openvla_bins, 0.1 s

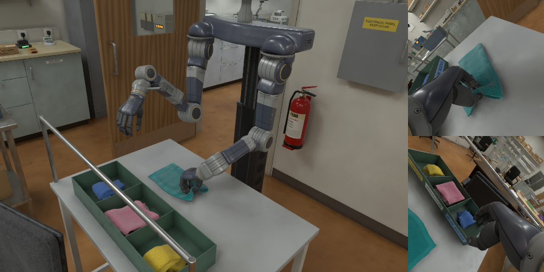R -281 -23 1211, -7 92 39, -37 34 -86, 43, tips 15 18 124, 21 76 125, 4 76 125, -12 76 121, -27 78 109. L -47 222 1248, -11 85 52, 72 42 -55, 4, tips 16 -37 125, 21 -56 126, 4 -56 125, -13 -51 121, -27 -52 110. Base. Camera 794, 4 -89 -46

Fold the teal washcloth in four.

128 128 128 128 128 128 114 128 128 128 128 128 128 128 128 128 128 128 128 128 128 128 128 126 128 128 128 128 0 128 128 128 128 128 128 128 128 128 128 128 128 128 128 128 128 128 128
